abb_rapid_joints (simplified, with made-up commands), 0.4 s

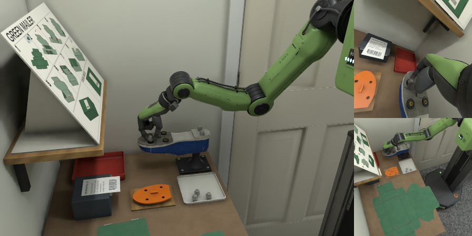R joints 21 20 92 -82 31, 578 -335 939, 0 0 -100, 84 -55 0, 4, tips 15 32 124, 16 59 125, 7 43 69, -10 40 61. Torso joints 794. Base. Camera 775 568 1494, -27 -84 -46, -95 31 0
MoveAbsJ [20.7,19.7,92.5,-81.7,31.3], v10, fine, tool0;
g_MoveTo 4.0;
Set_thumb [15.4,32.4,124.2];
Set_index [16.0,59.4,125.5];
Set_middle [6.7,43.4,68.9];
Set_ring [-9.8,40.4,60.7];
Set_torso [794.1];
Set_base [0.0,0.0,0.0];

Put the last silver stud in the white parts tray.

MoveAbsJ [21.0,19.7,92.8,-82.3,31.4], v10, fine, tool0;
g_MoveTo 0.0;
Set_thumb [16.2,43.9,120.4];
Set_index [17.7,48.7,122.3];
Set_middle [6.8,43.4,65.0];
Set_ring [-9.8,41.4,57.0];
Set_base [-0.1,0.0,0.0];
